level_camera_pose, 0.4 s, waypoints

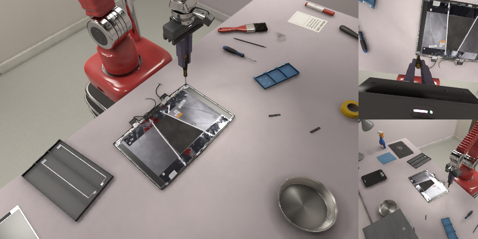R -19 585 659, -3 100 3, -71 0 -71, 17. Camera 720, -5 82 58, 100 6 0
R495646415497600503429500429017

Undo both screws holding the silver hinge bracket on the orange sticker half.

R495646415496600503429499429008
